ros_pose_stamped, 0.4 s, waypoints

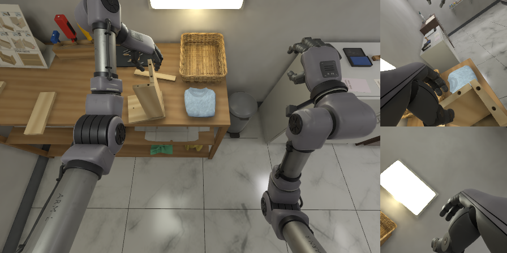R 582 -294 1170, 74 -4 -67, 67 9 73, 45, tips 15 17 124, 23 77 126, 5 77 125, -14 78 122, -34 78 110. L 678 154 1049, 0 0 -100, -19 98 0, 36, tips 15 -21 124, 23 -72 125, 5 -73 125, -13 -73 122, -34 -73 109. Base. Head 0 66. Camera 220 0 1528, 41 0 -91, 0 -100 0
right_pose: {position: {x: 0.5816, y: -0.2935, z: 1.1699}, orientation: {x: 0.621, y: 0.671, z: 0.260, w: 0.311}}
right_gripper: {position: 0.0452}
right_thumb: {thumb_x: 0.0150, thumb_y: 0.0166, thumb_z: 0.1240}
right_index: {index_x: 0.0232, index_y: 0.0771, index_z: 0.1255}
right_middle: {middle_x: 0.0050, middle_y: 0.0766, middle_z: 0.1252}
right_ring: {ring_x: -0.0135, ring_y: 0.0775, ring_z: 0.1218}
right_little: {little_x: -0.0345, little_y: 0.0777, little_z: 0.1096}
left_pose: {position: {x: 0.6778, y: 0.1542, z: 1.0494}, orientation: {x: -0.096, y: 0.995, z: 0.000, w: 0.001}}
left_gripper: {position: 0.0358}
left_thumb: {thumb_x: 0.0146, thumb_y: -0.0215, thumb_z: 0.1240}
left_index: {index_x: 0.0227, index_y: -0.0720, index_z: 0.1254}
left_middle: {middle_x: 0.0050, middle_y: -0.0725, middle_z: 0.1251}
left_ring: {ring_x: -0.0131, ring_y: -0.0729, ring_z: 0.1218}
left_little: {little_x: -0.0336, little_y: -0.0735, little_z: 0.1094}
base: {forward: 0.0000, left: 0.0000, turn_left: 0.000}
head: {pan: 0.000, tilt: 1.150}

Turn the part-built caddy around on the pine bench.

right_pose: {position: {x: 0.5814, y: -0.2936, z: 1.1699}, orientation: {x: 0.621, y: 0.671, z: 0.260, w: 0.311}}
right_gripper: {position: 0.0456}
right_thumb: {thumb_x: 0.0149, thumb_y: 0.0170, thumb_z: 0.1241}
right_index: {index_x: 0.0233, index_y: 0.0764, index_z: 0.1256}
right_middle: {middle_x: 0.0050, middle_y: 0.0763, middle_z: 0.1248}
right_ring: {ring_x: -0.0139, ring_y: 0.0775, ring_z: 0.1218}
right_little: {little_x: -0.0344, little_y: 0.0781, little_z: 0.1097}
left_pose: {position: {x: 0.6779, y: 0.1525, z: 1.0095}, orientation: {x: -0.096, y: 0.995, z: 0.000, w: 0.001}}
left_gripper: {position: 0.0362}
left_thumb: {thumb_x: 0.0147, thumb_y: -0.0212, thumb_z: 0.1240}
left_index: {index_x: 0.0225, index_y: -0.0722, index_z: 0.1255}
left_middle: {middle_x: 0.0050, middle_y: -0.0718, middle_z: 0.1246}
left_ring: {ring_x: -0.0135, ring_y: -0.0728, ring_z: 0.1218}
left_little: {little_x: -0.0333, little_y: -0.0737, little_z: 0.1096}
base: {forward: 0.0000, left: 0.0001, turn_left: 0.000}
